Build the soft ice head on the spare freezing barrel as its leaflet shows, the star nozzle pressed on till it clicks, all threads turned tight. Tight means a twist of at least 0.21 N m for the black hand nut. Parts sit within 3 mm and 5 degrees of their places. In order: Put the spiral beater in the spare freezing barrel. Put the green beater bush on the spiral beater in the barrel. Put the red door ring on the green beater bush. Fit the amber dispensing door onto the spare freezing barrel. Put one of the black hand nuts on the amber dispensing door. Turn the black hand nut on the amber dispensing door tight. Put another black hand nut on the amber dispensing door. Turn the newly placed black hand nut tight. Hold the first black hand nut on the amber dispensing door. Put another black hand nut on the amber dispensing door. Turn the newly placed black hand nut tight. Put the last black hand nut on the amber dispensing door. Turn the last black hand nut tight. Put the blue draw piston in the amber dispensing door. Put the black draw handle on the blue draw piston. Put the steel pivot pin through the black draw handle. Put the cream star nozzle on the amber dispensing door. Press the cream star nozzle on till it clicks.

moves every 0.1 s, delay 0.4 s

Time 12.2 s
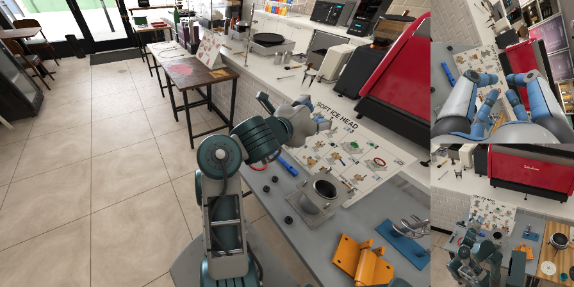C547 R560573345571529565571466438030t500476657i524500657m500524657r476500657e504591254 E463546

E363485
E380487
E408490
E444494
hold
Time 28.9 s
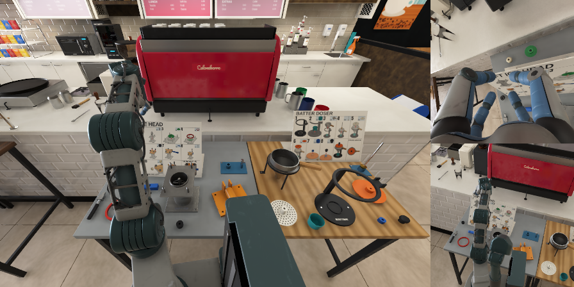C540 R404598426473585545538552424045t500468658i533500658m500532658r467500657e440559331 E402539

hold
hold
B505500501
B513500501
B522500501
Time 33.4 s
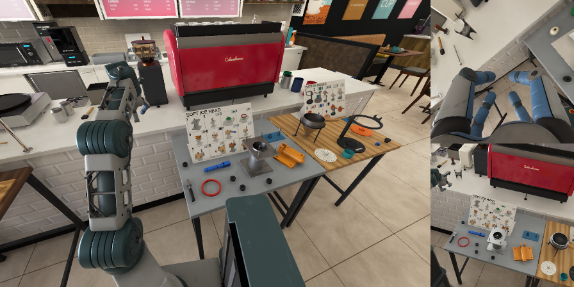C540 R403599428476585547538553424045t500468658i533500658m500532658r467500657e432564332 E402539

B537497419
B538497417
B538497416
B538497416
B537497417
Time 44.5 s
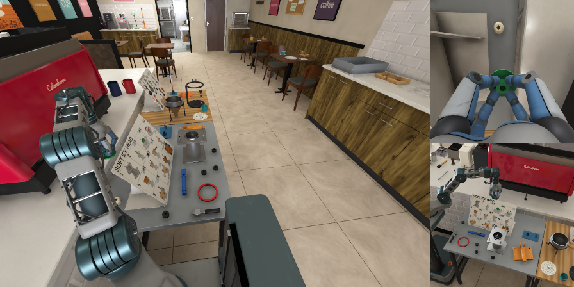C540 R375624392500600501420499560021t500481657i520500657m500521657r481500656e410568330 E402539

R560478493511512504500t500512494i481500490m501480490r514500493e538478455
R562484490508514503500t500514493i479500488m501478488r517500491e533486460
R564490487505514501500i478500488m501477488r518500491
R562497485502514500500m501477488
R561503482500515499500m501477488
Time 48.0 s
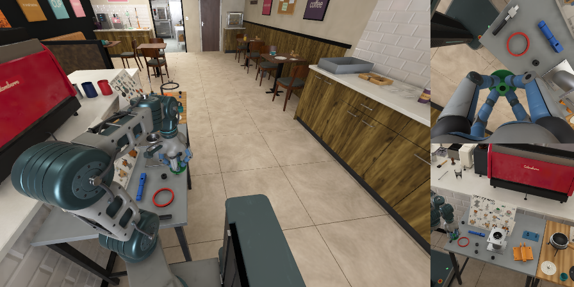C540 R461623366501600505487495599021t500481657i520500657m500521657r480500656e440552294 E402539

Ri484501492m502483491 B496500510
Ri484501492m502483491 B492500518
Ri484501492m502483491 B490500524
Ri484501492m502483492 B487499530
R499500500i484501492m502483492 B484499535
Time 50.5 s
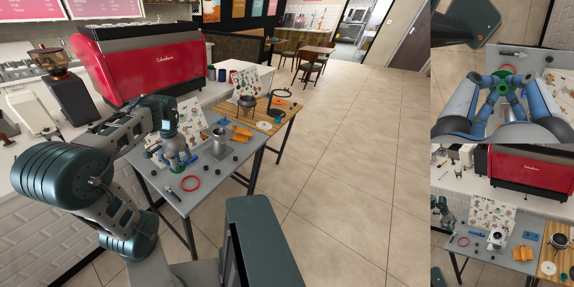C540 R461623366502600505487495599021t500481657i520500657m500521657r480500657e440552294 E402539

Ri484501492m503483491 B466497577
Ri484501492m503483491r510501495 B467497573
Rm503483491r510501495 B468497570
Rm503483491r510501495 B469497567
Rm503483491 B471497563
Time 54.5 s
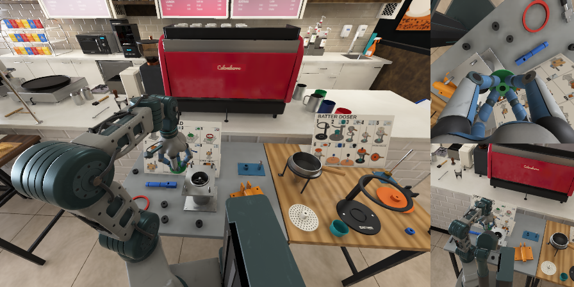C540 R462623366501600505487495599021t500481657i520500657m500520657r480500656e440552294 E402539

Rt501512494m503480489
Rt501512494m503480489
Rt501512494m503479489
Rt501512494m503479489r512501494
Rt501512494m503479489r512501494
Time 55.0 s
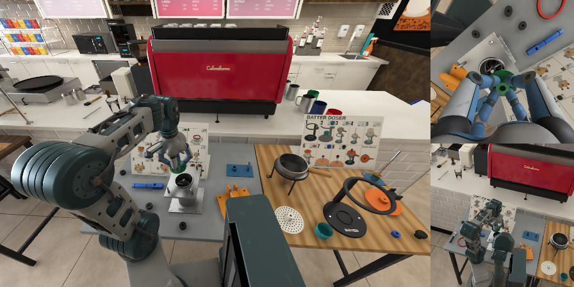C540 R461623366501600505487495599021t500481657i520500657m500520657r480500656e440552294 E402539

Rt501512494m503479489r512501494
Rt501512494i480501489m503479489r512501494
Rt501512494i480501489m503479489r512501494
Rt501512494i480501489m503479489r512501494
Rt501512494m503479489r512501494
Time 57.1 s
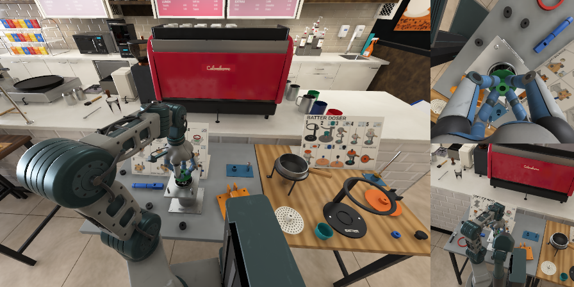C540 R466629361500600500506500600021t500481657i520500657m500520657r480500656e441552295 E402539

R500515499t501512494m504479489r513501494
R500514499t501514493i478501487m504477487r515501492
R499511500t501514493i477501487m504476486r516501492
Rt501514493m504476486
Rt501514493m504476487
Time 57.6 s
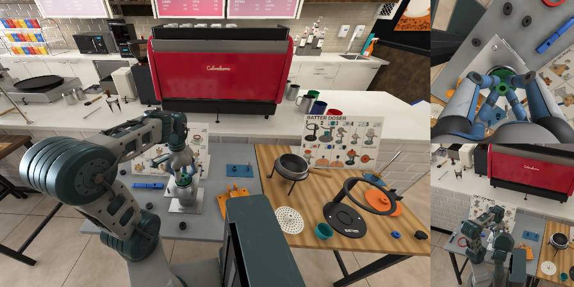C540 R466637361500600501506499600021t500481657i520500657m500520657r480500656e441551296 E402539

Rt501514493m504476487
Rt501514493i478501488m503477487
Rt500507497i489500495m502489495r507500497
Rt500499500i501500500m500501500r499500500
Rt500497500i502500500m500502500r498500500
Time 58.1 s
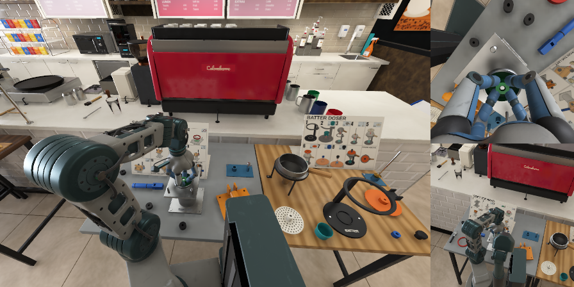C540 R466640361500600501506499600021t500481657i520500657m500520657r480500656e442551297 E402539

Rt500496500i504500500m500504500r496500500
Rt500494500i505500500m500505500r494500500
Ri505500500m500505500r494500500
Rm500503500r497500500
Ri504500501r499500501
Rt500497501i504500501
Ri505500502m500502501
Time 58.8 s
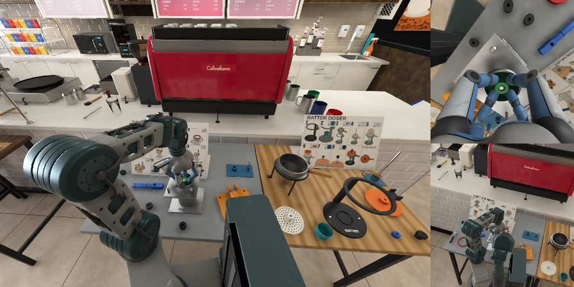C540 R466640361500600501506499600030t500476657i524500657m500525657r475500657e442551297 E402539

Rt500496501m500503501
Ri505500502
Rt500495501i506500502m500504501r498500501
R499492499501500500500t500481501i520500502m500518501r484500501
R498477499503500499500t500466500i536500500m500533500r468500500
R488464497507498497500t500452497i552500496m500549497r458500498
R474457495513494496500t500458496i545500495m500541497r464500498
R458461494515488496500t500481499i521500499m500521499r479500499
R447472494513483497500t500498502i503500501m500505501r491500500
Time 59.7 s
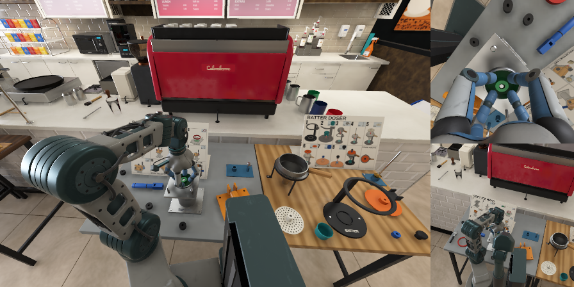C540 R466638361500600502507498600047t500467657i532500658m500533658r467500658e441551296 E402539

R440486495510481499500t500506502i494500502m500497501
R437498493506480500500m500497501
R437509490503479501500i497500501
R440518489501480501500
R444527489499481501500
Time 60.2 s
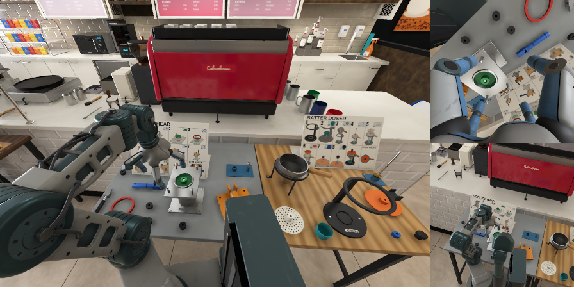C540 R447620360503597524486476596131t500425657i576500656m500574657r428500657e433555275 E402539

R447534488498482501500
R451541488497484501500t500500501
R457546489497487501500
R465547493497489501500
R473545496497492500500
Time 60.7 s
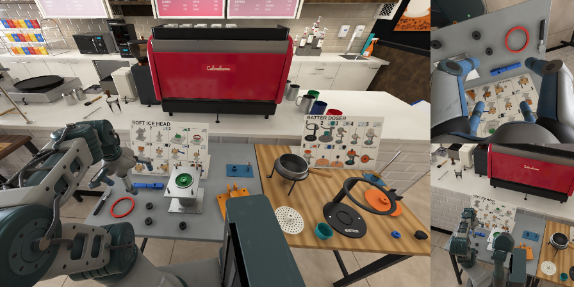C540 R415628354494596527454474585126t500428657i572500657m500572657r427500657e434555267 E402539

R482539499498495500500
R489532500498497500500
R495521501499498501500
R498510502
R500502501
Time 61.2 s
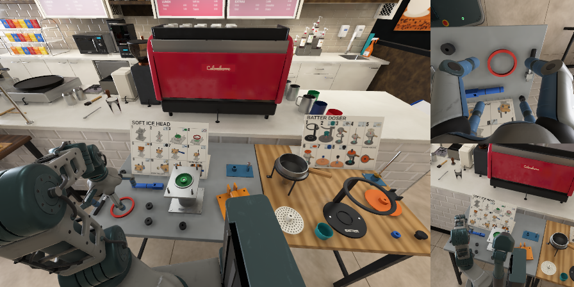C540 R395651350489598519437478575126t500428658i572500658m500572657r427500657e430552279 E402539

hold
hold
hold
R500512503492500495500
R499524505485500490500
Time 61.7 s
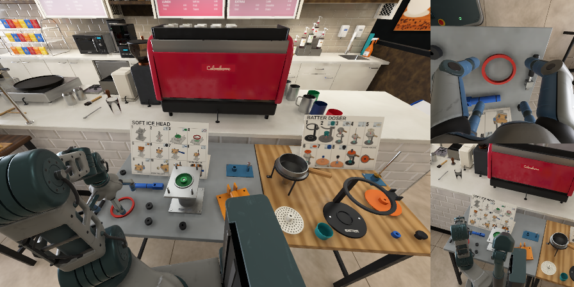C540 R393659350488598518435479573126t500428658i572500658m500572657r427500657e426551287 E402539

R498532507487500491500
R498532503492500494500
R500527500
R500521500
R501511500
R500503499
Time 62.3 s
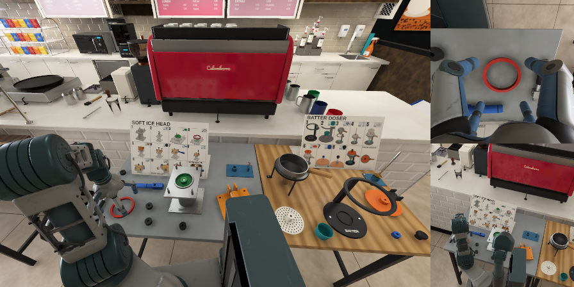C540 R393667351498600503434497575126t500428658i572500658m500572657r427500657e420554301 E402539

hold
hold
R500501500
R500502500
hold
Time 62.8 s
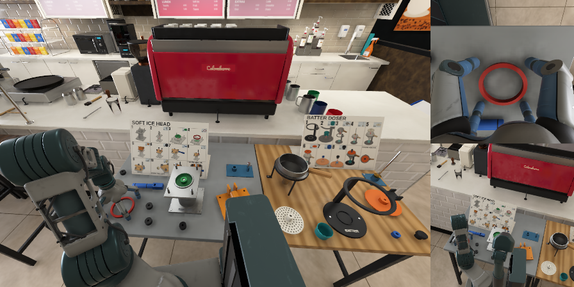C540 R393676352500600500434500575126t500428658i572500658m500572657r427500657e415557310 E402539

R500502500500500500500
hold
Rt500501499
Rt500505499i494500500m500494500r506500500
R500501500t500512500i488500500m500488500r512500500
R500500500t500513500m500488500r513500500
Rt500513500i488500500m500488500r513500500
Rt500512500i488500500m500488500r512500500
Rt500505500i489500500m500490500r510500500
Rt500501500i499500500m500499500r501500500
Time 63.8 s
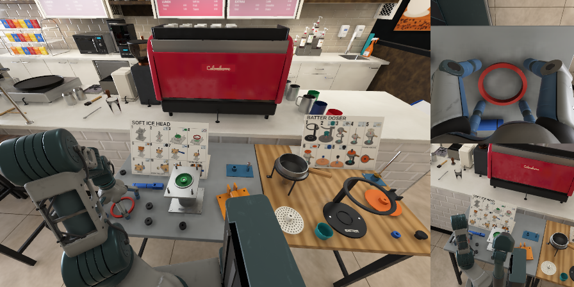C540 R393676352500600500434500575112t500435657i566500657m500566657r433500657e415557310 E402539

Rt500505500i493500500m500492500r507500500
Rt500511499i485500499m500484499r515500499
Rt500515498i479500497m500478497r521500497
Rt500514498
R501499500
R504487501503502501500
R509473504507504503500
R519463508510507505500
R530460512512510506500
R538458515512513505500
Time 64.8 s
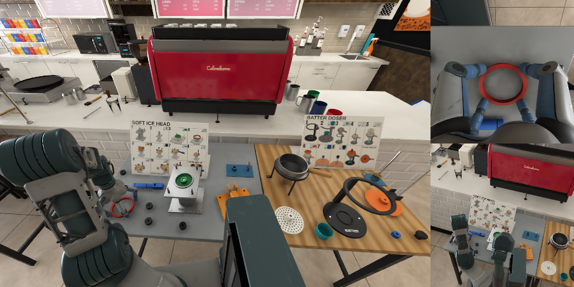C540 R393676352500600500434500575096t500444657i558500657m500559657r443500657e416557309 E402539

R542457514511514503500
R544458514508513501500
R546460513505513500500
R548461511502513499500
R550462509500513499500
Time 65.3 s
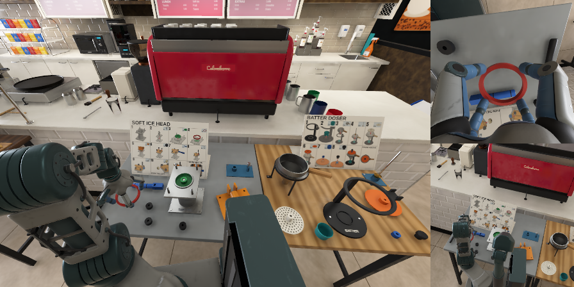C540 R405657357493598519447480582096t500444657i558500657m500559657r443500657e428551289 E402539

R551464507498514499500
R553466505495515499500
R554470502492516499500
R555476500489517500500
R551486497487517502500
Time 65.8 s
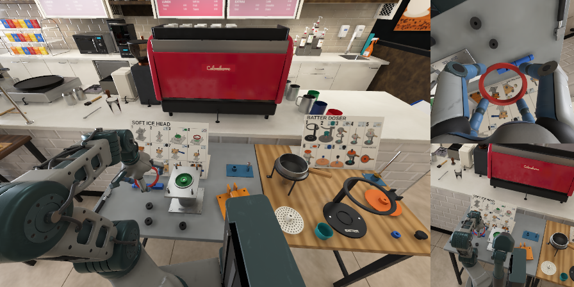C540 R430636363498596529468472591096t500444657i558500657m500559657r443500657e433553275 E402539

R545497496486515503500
R531510496488510504500
R517517498490505503500
R507513499494502502500
hold
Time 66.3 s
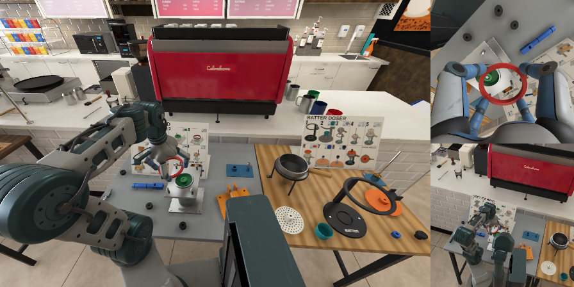C540 R458622363504599514496486599096t500444657i558500657m500559657r443500657e435553284 E402539

hold
hold
R499504499501500499500
R499508498501500498500
R499512498
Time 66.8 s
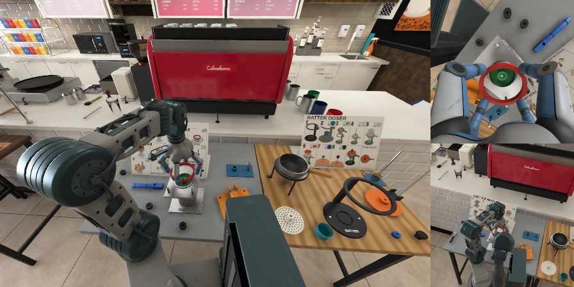C540 R467627361499600499507501600096t500444657i558500657m500559657r443500657e441552295 E402539

R499515499
R500517500
R500517500
R500515500
R500512500
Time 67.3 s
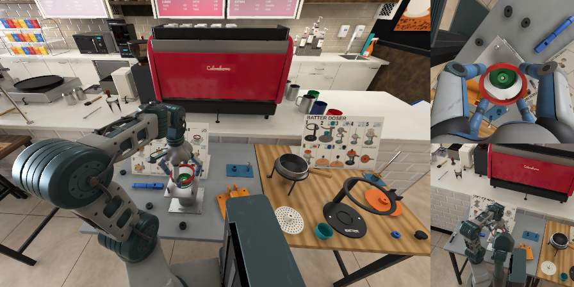C540 R466630361501600500506500600096t500444657i558500657m500559657r443500657e440552295 E402539

R500507500
hold
hold
Rt500510499i485501498m500484498r515501498
Rt500503500i495500500m500495500r505500500
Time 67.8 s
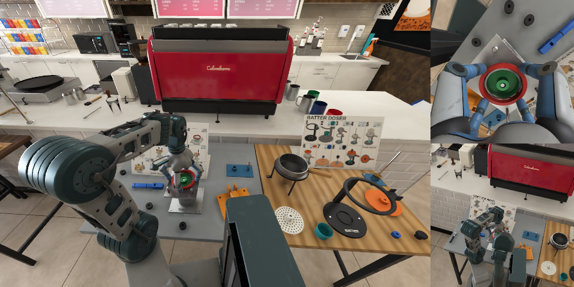C540 R466638361501600500507500600096t500444657i558500657m500559657r443500657e440551297 E402539

Rt500499500i501500500m500501500r499500500
Rt500497500i503500500m500503500r497500500
Rt500495500i505500500m500505500r495500500
Rt500489500i510500500m500509500r491500500
Rt500488500i511500500m500507500r493500500
Rt500489500i505500500m500502500
R499498499i500500501r499500500
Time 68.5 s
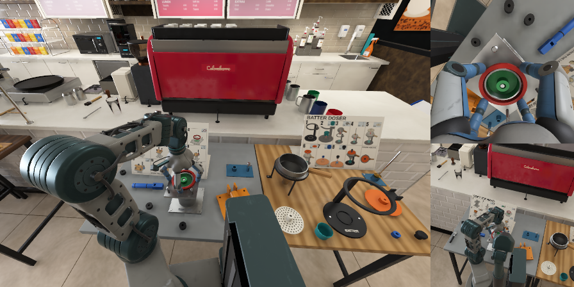C540 R466639361501600500507500600101t500442657i560500657m500562657r440500658e441551297 E402539

R500489499i498500500
R500480500t500504500i493500500m500494500r506500500
R500477500t500511500i486500500m500487500r514500500
R500479500t500503500i497500500m500497500r503500500
R500488500t500501500i504500500m500504500r495500500
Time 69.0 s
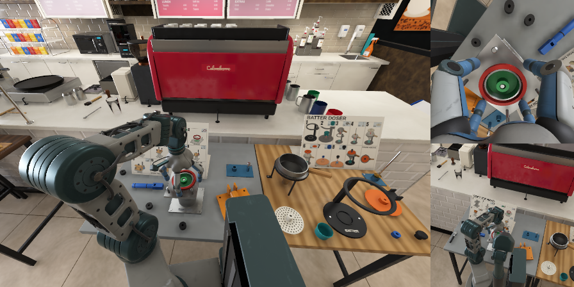C540 R466638361501600500507500600120t500429657i568500658m500567658r433500658e440551297 E402539

R500496500
Rt500499500
hold
R502498500501501500500t500506500i494500500m500494500r506500500
R512490498506504498500t500512500i488500500m500488500r511500500
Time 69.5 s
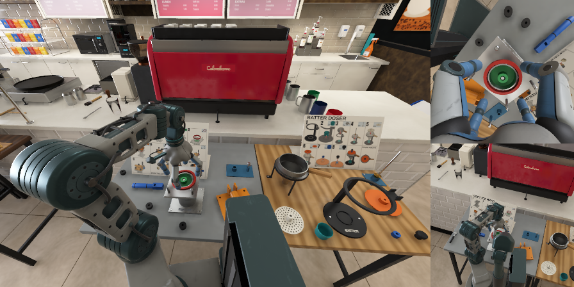C540 R466629361501600501507499600110t500434657i563500658m500563658r437500658e440552294 E402539

R525481495512508495500t500512500r511500500
R539475491514511493500t500501500i498500500m500498500r502500500
R549474489513512493500t500506499i491500499m500491499r509500499
R558482487509513494500t500502500i498500500m500498500r502500500
R562494485505513495500t500508499i490500499m500490499r510500499
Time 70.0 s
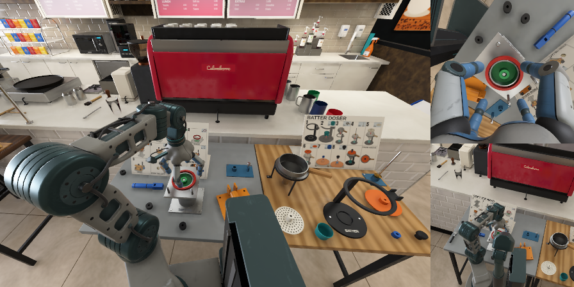C540 R470626360504600506511493599099t500442657i559500658m500559658r440500658e439552292 E402539

R562510485502513497500t500500501i499500500m500499500r501500500
R558525485500513499500t500500501
R551539488498510501500i503500500
R542548492498507502500m500502500
R532550496498504502500
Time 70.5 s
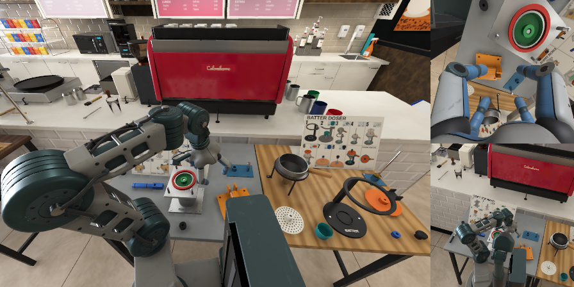C540 R498618354517596521530474592083t500449657i551500657m500551657r449500657e435554289 E402539

R522547499498501502500
R514539501498500502500
R509530502
R503518502
hold
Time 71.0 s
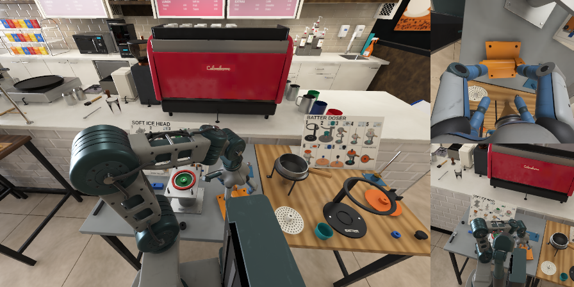C540 R521640349516597516544478587086t500448658i552500657m500552657r448500657e451552302 E402539

hold
hold
R500510508495500505500
R500520514491501510500
R501527516490501510500
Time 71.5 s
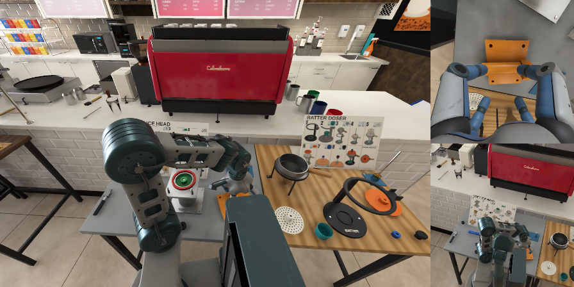C540 R525650350515598515544480588086t500448658i553500657m500552657r448500657e461551307 E402539

R500528512492501508500
R499528507495501505500
R500527503
R500523501500500500500
R499517500
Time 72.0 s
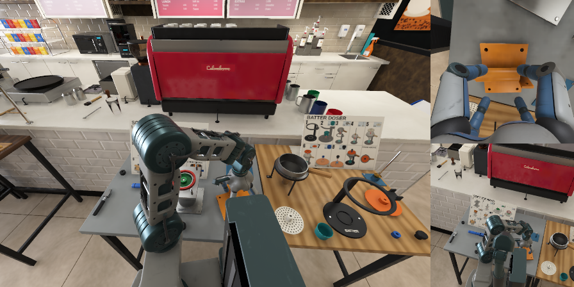C540 R524660355502600502546498589086t500448658i553500657m500553657r448500657e476555318 E402539

R500509500
hold
hold
hold
hold
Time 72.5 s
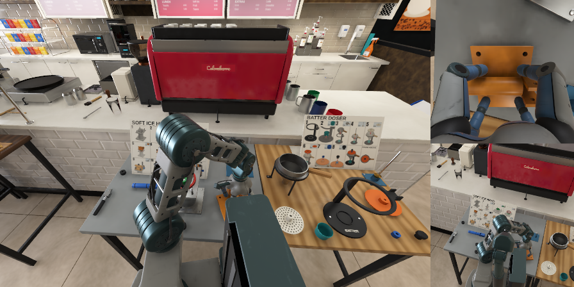C540 R524671356500600500547500588086t500448658i553500657m500553657r448500657e482558323 E402539

Rt500512499i488500500m500488500r512500500
hold
Rt500513499i488500500m500488500r512500500
Rt500512500i488500500m500488500r512500500
Rt500504500i496500500m500496500r504500500
R500500500t500509497i485500495m500485495r515500495
Rt500519491i470500486m500470486r531500485
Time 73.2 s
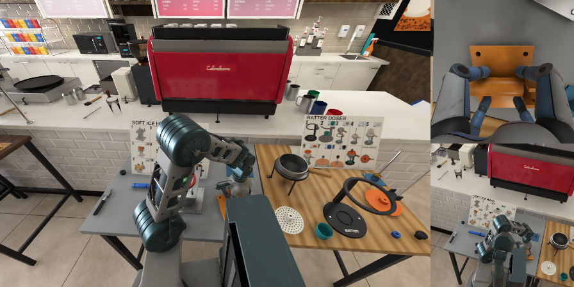C540 R525671356500600500547500588071t500456657i545500657m500545657r455500658e482558323 E402539

Rt500527487i460500478m500459478r541500477
Rm500461479
Rt500524489i463500480
hold
hold
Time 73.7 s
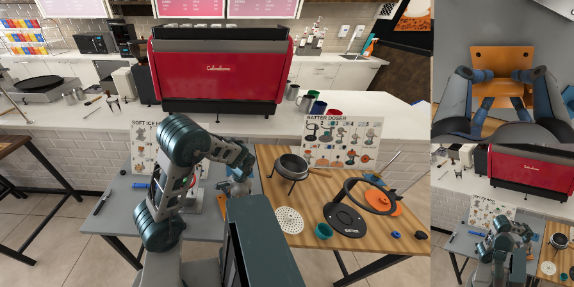C540 R524671356500600500547500588054t500464657i536500656m500536657r464500657e482558323 E402539

hold
hold
R500497500
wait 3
R499483499502503498500
R496466499504507496500
R490452499506515493500
R485444499509522492500
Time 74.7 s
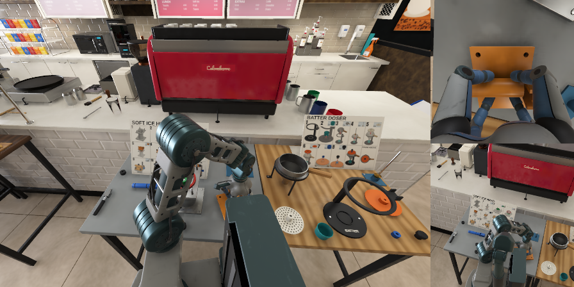C540 R524671356500600500547500588052t500465656i535500656m500535656r465500656e482558323 E402539

R479439501511528493500
R475438501512532496500
R471440503512534500500
R467442505512536503500
R462445505512537506500
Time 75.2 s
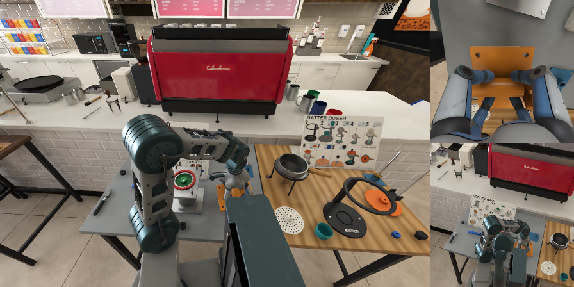C540 R521653356510599508563487576052t500465656i535500656m500535656r465500656e465552312 E402539

R457449505511537509500
R451456505508537512500
R446464505506538515500
R444479505501539516500
R445495504497538516500
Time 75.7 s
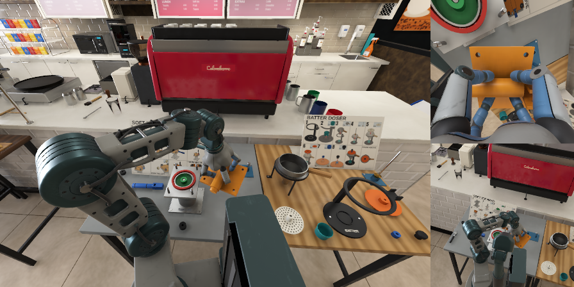C540 R505622358519596520595477519052t500465656i535500656m500535656r465500656e440552295 E402539

R454513505493534513500
R466525504490529510500
R480530504490520507500
R490526503492511505500
R496515502496505503500
